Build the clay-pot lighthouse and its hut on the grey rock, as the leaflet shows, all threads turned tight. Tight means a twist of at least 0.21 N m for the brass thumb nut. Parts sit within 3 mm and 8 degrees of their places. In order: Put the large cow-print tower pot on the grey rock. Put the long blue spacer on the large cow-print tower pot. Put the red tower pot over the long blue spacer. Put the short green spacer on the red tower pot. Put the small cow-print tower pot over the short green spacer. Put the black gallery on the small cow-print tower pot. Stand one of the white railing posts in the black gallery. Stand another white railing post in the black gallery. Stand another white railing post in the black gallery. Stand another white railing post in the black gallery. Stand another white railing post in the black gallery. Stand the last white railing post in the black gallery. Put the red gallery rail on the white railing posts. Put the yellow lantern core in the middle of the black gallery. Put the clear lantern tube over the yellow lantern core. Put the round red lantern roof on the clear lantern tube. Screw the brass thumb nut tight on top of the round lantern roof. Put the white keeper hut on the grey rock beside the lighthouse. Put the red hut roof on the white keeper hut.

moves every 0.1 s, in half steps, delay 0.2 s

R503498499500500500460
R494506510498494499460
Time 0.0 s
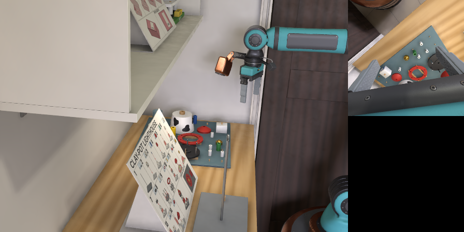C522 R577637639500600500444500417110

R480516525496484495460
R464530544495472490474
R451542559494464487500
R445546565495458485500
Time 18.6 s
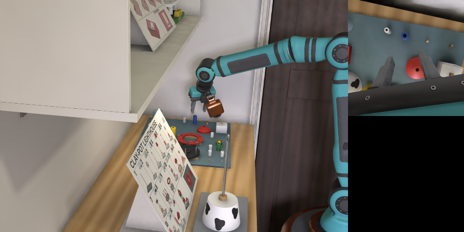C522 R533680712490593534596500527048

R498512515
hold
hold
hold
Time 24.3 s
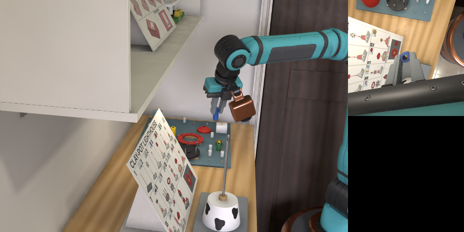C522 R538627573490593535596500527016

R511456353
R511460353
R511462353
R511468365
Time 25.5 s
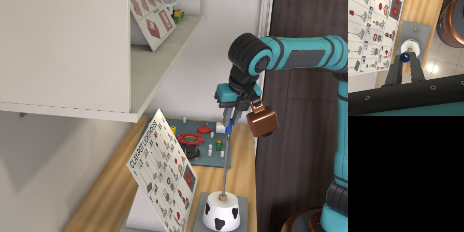C522 R541617523490593535596500527016

hold
hold
R503498502
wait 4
R504498500
R504498500501500503500
R504502500
R504506500
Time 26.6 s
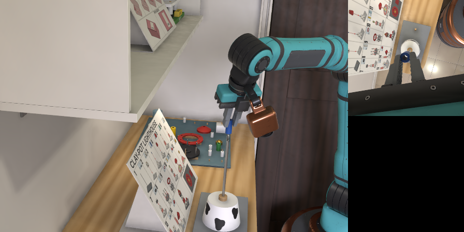C522 R541617523490593535596500527016

R504510500
R503512502
R502512501
R502512501
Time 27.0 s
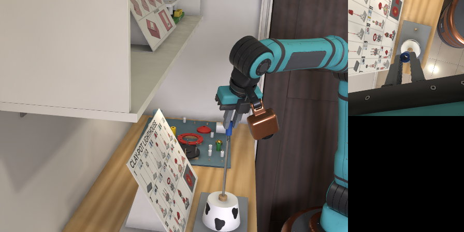C522 R541619523489593535596501527016

R503512499
R504512500
R504510500
R503510502
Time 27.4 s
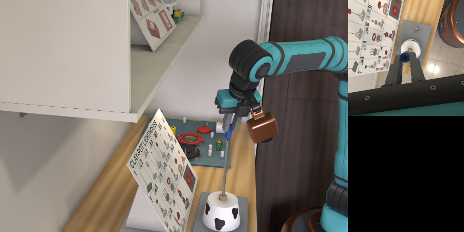C522 R541621523489593535596501527016

R502510501
R502510501
R503508499
hold
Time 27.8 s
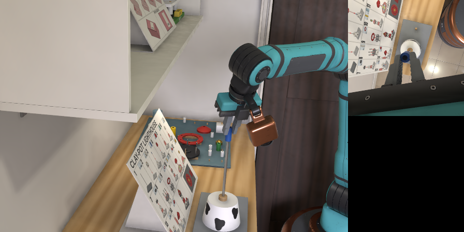C522 R541623523489593535596501527016

hold
hold
hold
R503516502
R503536502
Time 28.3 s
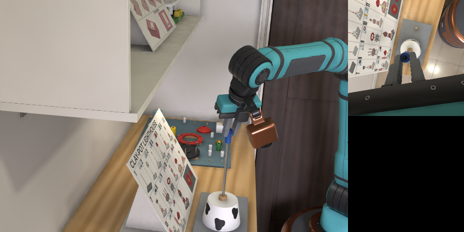C522 R541625523489593535596501527016

R503556502
R503568499
R503576499
R503582499
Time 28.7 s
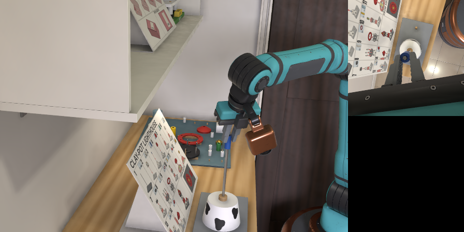C522 R541631523489593535596501527016

R504582500
R503582499
R503582499
R503582499
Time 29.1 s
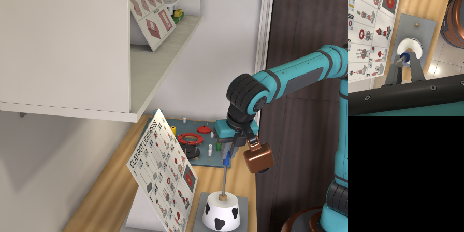C522 R541644523489593535596501527016

R504582500
R504578500
R502570501
R502560501
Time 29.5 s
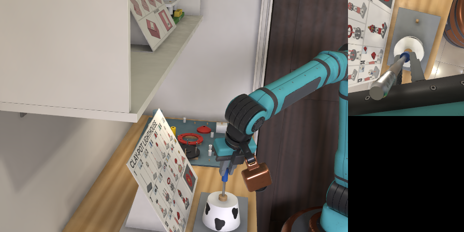C522 R541657523489593535596501527016

R503546499
R504532500
R504518500
R503508502500500500511
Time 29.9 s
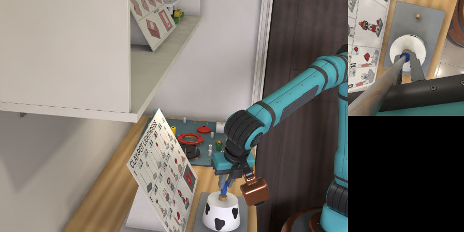C522 R541667523489593535596501527016

hold
hold
hold
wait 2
R503472499
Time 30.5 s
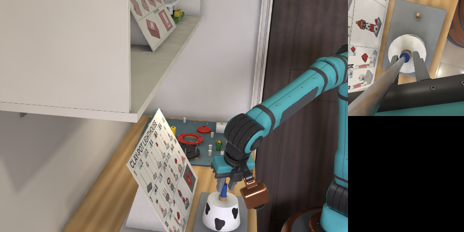C522 R541669523489593535596501527027

R503444499
R502406501500498500500
R502380504500496500500
R500364507500494500500
R499356513502494501500
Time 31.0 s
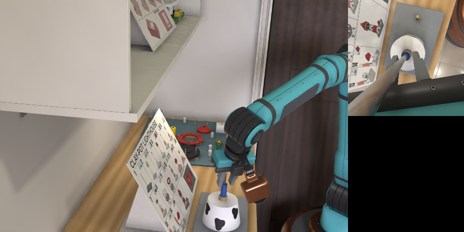C522 R541663523489593535596501527027

R495356520502494501500
R493358531503492499500
R487368548503492499500
R482382569504492500529
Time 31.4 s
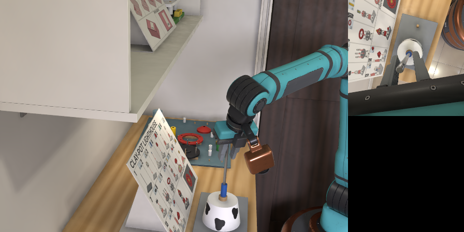C522 R541641525488593535595501531027

R475414592503494502500
R468448611503494502500
R467488625502492501500
R467518629502492501500
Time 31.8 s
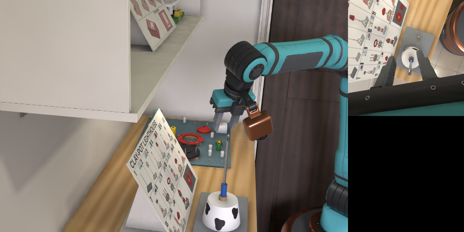C522 R537622534487593536594500535052

R468540630502492501500
R471550630503492502500
R474558629503492502500
R477560628503490502500
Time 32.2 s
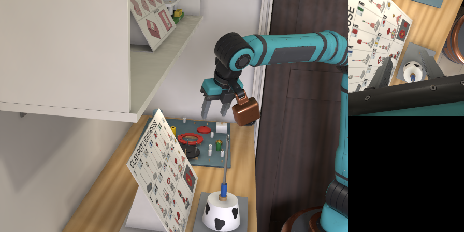C522 R532623554485592535592500539056

R477560628502490501500
R477560628502492501500
R472560628502492501500
R470560627503492502500
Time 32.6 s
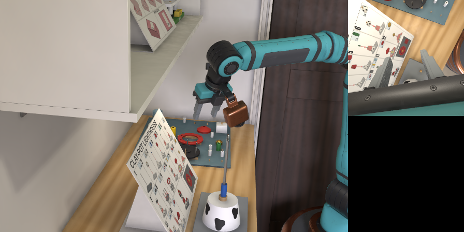C522 R527632575483592536590500543056

R464558626503492502500
R458556624503492502500
R447552622502492501500
R440550620502492501500
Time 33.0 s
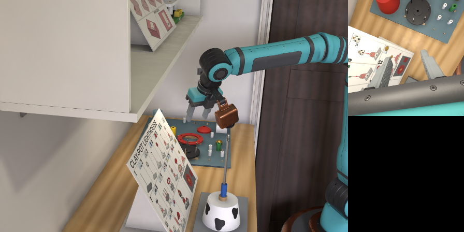C522 R522642595481591536588500547056

R428546616502492501500
R420542610502492501500
R411540605503492502500
R404540598503492502500
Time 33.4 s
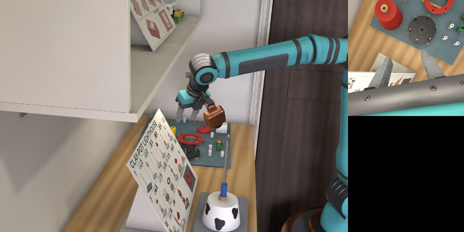C522 R512651614479591536586500551056

R399542594502492504500
R396546587501492503500
R403558577502494501500
R413568564502494501500
